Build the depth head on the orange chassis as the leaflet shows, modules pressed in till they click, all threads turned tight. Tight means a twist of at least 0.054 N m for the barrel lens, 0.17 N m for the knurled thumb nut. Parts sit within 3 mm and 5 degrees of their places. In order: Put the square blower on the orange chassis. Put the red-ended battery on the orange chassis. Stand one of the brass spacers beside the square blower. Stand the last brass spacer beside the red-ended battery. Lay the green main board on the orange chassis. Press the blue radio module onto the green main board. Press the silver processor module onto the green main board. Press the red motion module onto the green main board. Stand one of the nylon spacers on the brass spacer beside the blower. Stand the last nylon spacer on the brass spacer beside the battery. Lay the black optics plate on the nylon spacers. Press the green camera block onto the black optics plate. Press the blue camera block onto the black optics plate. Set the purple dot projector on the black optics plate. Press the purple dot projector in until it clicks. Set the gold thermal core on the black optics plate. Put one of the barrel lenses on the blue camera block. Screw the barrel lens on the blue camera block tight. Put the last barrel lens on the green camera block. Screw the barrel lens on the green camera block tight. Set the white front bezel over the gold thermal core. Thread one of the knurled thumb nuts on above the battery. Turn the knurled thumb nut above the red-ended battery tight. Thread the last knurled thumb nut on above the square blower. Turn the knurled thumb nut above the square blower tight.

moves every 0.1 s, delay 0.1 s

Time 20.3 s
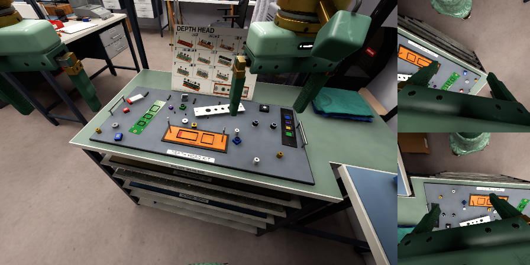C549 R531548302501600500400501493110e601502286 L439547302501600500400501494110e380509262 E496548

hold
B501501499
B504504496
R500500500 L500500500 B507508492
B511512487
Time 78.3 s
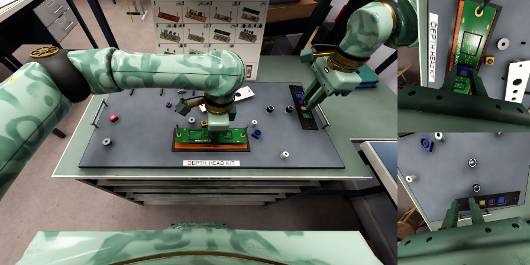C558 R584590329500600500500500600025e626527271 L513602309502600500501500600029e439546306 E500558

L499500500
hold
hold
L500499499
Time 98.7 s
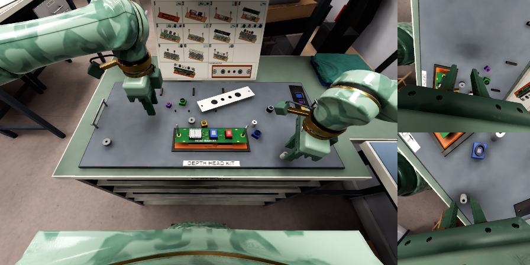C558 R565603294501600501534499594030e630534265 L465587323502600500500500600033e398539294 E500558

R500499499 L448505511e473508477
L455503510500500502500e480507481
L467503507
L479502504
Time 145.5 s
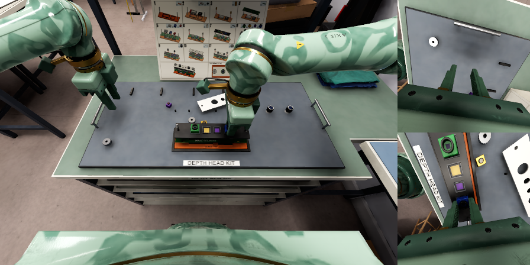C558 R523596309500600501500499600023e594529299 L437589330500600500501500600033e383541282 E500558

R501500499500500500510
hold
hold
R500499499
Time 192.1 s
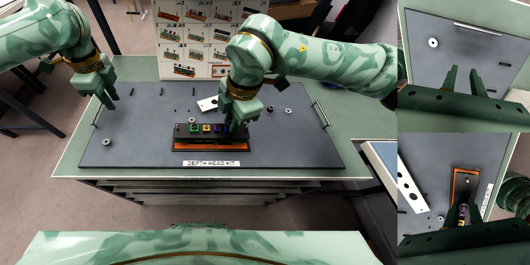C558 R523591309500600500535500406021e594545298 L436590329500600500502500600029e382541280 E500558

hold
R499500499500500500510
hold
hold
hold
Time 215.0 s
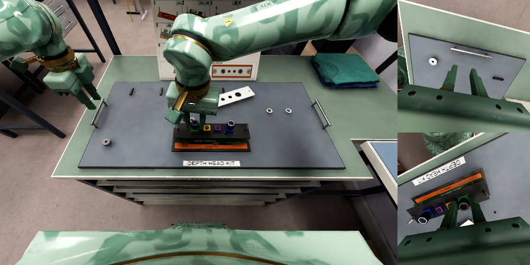C558 R498591309501600500400501505029e567516303 L422589330500600499502501600029e376541273 E500558

R500500500500471500491
R500499500500494500500
R500499499500518500497
R500499499500538500500
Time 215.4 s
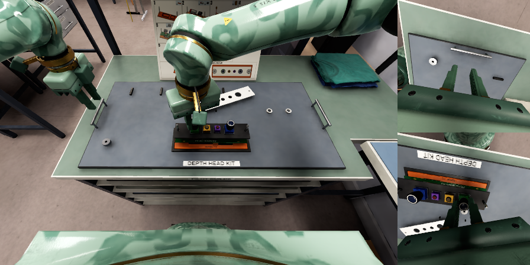C558 R498591309501600500407501464021e567515303 L422589330500600499502501600029e376541273 E500558

R501499499500549500500
R501499500500554500500e503510502
R500499500500555500500
R500500499500555500500
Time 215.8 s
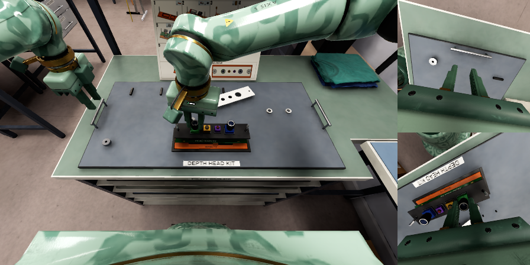C558 R498591309501600500404501530021e567518304 L422590330500600499502500600029e376541273 E500558

R500500499500554500500
R500499499500555500500
R500499499500555500500
R500499499501554500500
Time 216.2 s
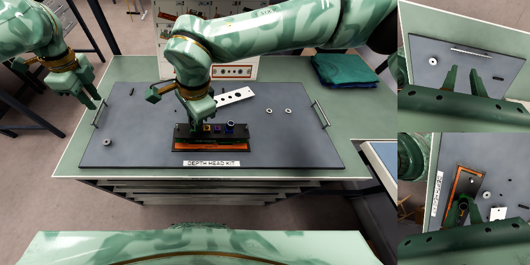C558 R498592309501600500457500590021e568522304 L422590330500600499502501600029e376541273 E500558

R500500499501555500500
R500500499500555500500e501514502
R500499500500554500500
R500499500500554500500
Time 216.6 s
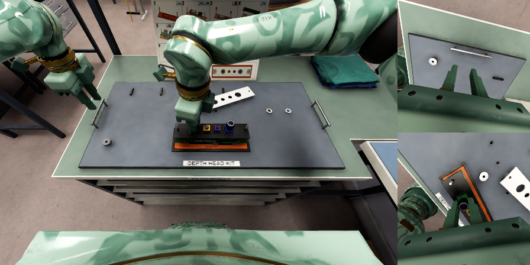C558 R498592309500600500537500593021e569526305 L422590330500600500502500600029e376541273 E500558

R500500499500554500500
R500500499500554499500
R500500499500555499500
R500500500500554500500e501516500
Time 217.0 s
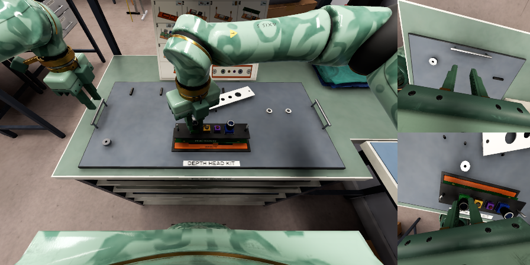C558 R498591309501600500593499536021e569531305 L422589330500600500502500600029e376541273 E500558

R500500500501554500500
R500500499501555499500
R500500499500554499500
R500500500500554500500
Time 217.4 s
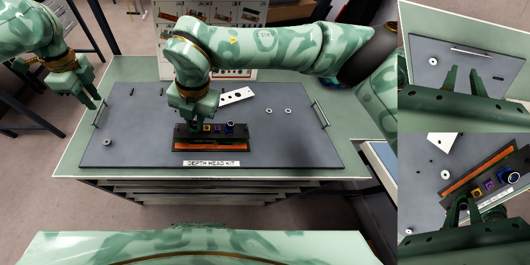C558 R498592310501600501590500455021e569537306 L422590330500600500502500600029e376541273 E500558

R500500499500554500500
R500500499500554500500
R500500499500555500500e498519499
R500500499500555500500
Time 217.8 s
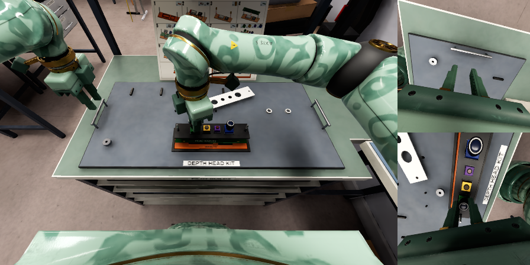C558 R497592310501600500539500408021e569544305 L422590330500600499502500600029e376541273 E500558

R500500499500553499500
R500500499500543499500
R500500499500530500500
R500500500500516500500
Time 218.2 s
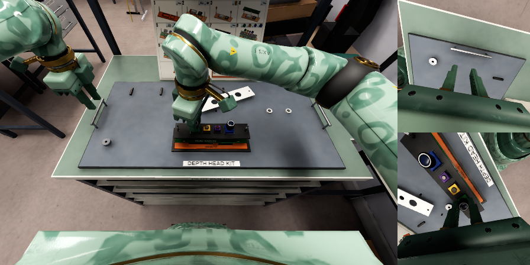C558 R498591309501600500455501411021e568550304 L422589330500600500502500600029e376541273 E500558

hold
hold
R500500499500489500508
R500500499500476500500
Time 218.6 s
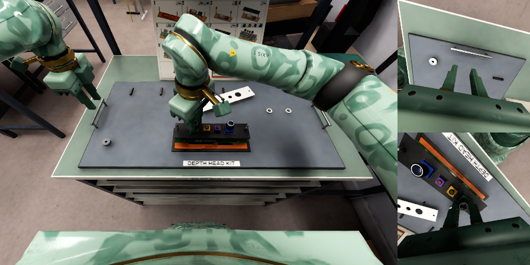C558 R497591309501600500443500418021e567551304 L422589330500600500502500600029e376541273 E500558

R500500500500463500500
R501499500500453501500
R501499499500449501500
R500499499500448500500
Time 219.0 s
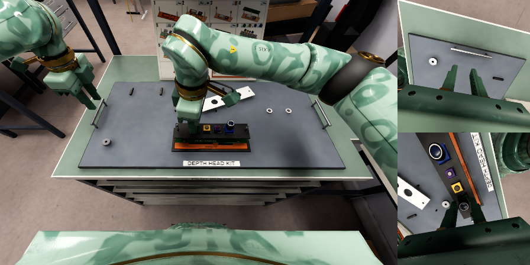C558 R498591309501600500490500400029e569547305 L422589330500600499502501600029e376541273 E500558

R500499500500448500500
R500499500500448500500
R500499499500448500500
R500499499500448500500e501489500
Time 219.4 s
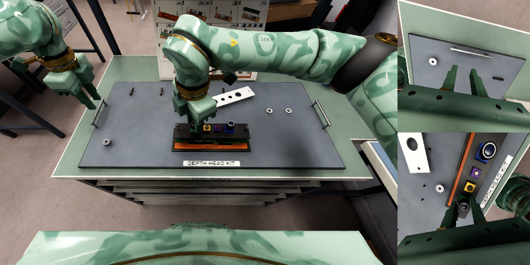C558 R498591309501600500564500423029e569539306 L422589330500600499502500600029e376541273 E500558

R500499500499449500500
R501499500499449500500
R500499499500449501500
R500499499500448501500
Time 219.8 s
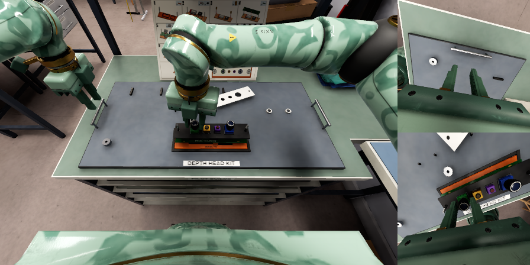C558 R498592309501600500600499490029e569534306 L422590330500600499502500600029e376541273 E500558

R500499500500448500500
R500499500500450500500
R500499499500458500500
R501499499500472500490
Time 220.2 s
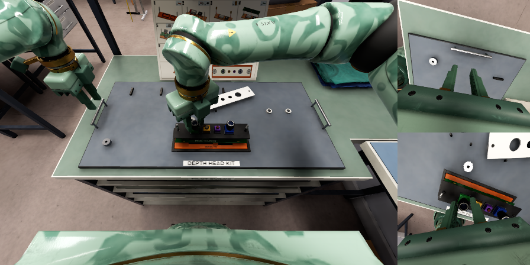C558 R498591310501600500578499563029e569528305 L422590330500600499502501600029e376541273 E500558

R500499500500495501500
R500500500500517500500
R500500499500535500500
R500500499500545500500
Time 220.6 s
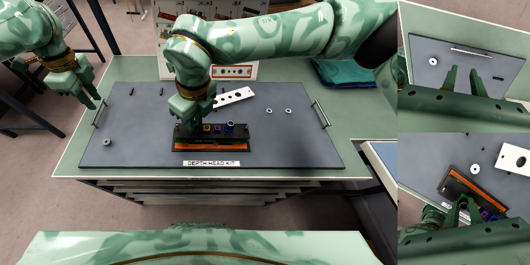C558 R498591309501600500570499572021e569527305 L422590330500600500502500600029e376541273 E500558

R500500499500549500497
R500500500500550500500e501516501
R500500500500550500500
R500500500500550500500
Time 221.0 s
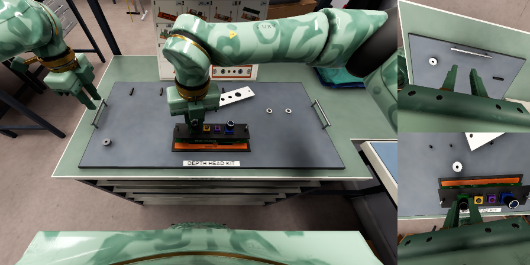C558 R498591309501600500600499509021e569533306 L422589330500600500502500600029e376541273 E500558

R500500499501551500500
R500500499501550500500
R500501499500550500500
R500501500500548500500
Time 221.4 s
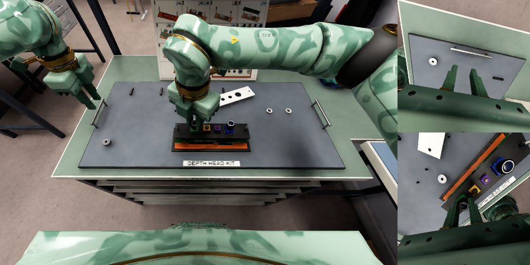C558 R498591309500600501578500438021e570538306 L422589330500600500502500600029e376541273 E500558

R501501500500540500500
R500500499500529500500
R500500499500515500500
hold
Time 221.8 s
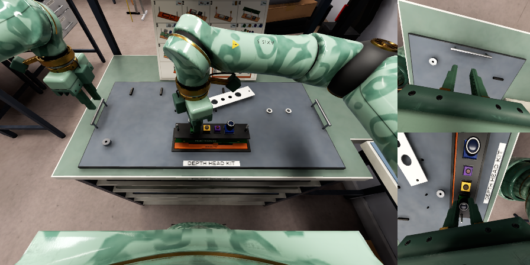C558 R498591309500600501530501405021e569543305 L422589330500600499502500600029e376541273 E500558

hold
R500500499499500499510
hold
R500500500500500500500
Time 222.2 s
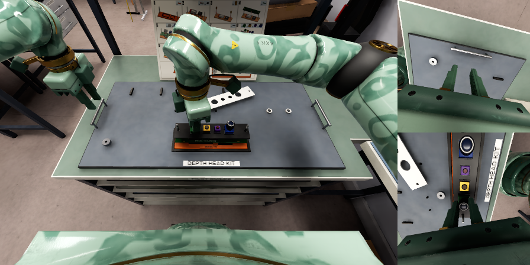C558 R498591309500600501526500404022e569543305 L422589330500600500502500600029e376541273 E500558

hold
hold
hold
R501485500
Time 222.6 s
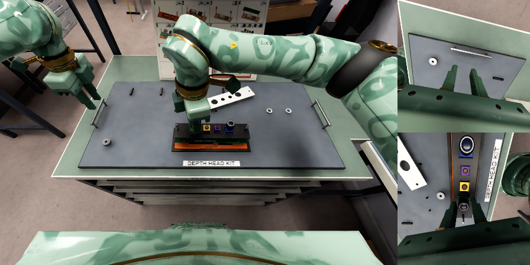C558 R498592309501600500526500403031e569543305 L422589330500600500502500600029e376541273 E500558

R504474504
R515483520500498500500 L500499499
R526499537500497500535
R532512546500496501500
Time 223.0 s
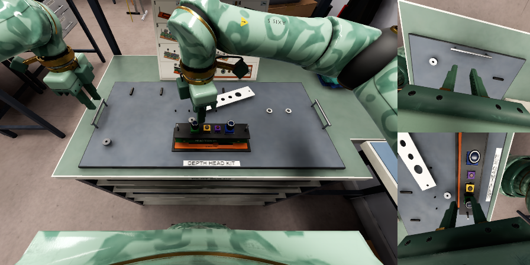C558 R500585313501600500527500404031e572538306 L422589330500600500502500600029e376541273 E500558

R533519547501496501500
R533524548501496500500
R532526546501496500500
R529525541501496500500
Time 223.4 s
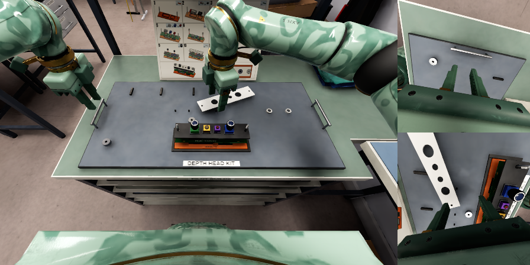C558 R516594336500600500534500406066e580540304 L422589330500600500502500600029e376541273 E500558

R525523536501497500500
R519517527501498500500
R512511517501498500500
R506506508
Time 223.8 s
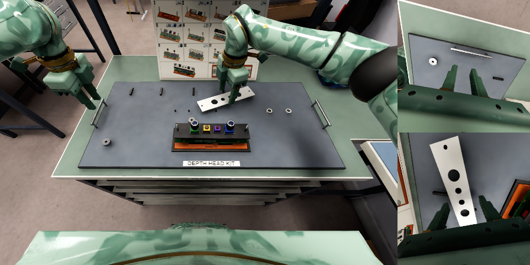C558 R526603350500600499538499407066e581543303 L422589330500600500502500600029e376541273 E500558

hold
hold
hold
R499505500501500499500
